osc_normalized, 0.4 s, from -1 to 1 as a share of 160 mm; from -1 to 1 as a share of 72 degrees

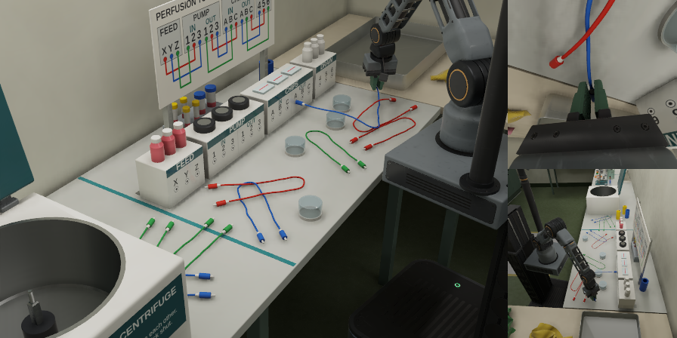R 497 -235 55, 15 -12 -98, 63 78 0, 10. Base. Camera -543 1386 903, 60 -60 -53, -72 -70 -2

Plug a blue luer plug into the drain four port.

[0.256, 0.126, 0.254, -0.002, 0.000, 0.461, 1.00, 0.000, 0.000, 0.000]
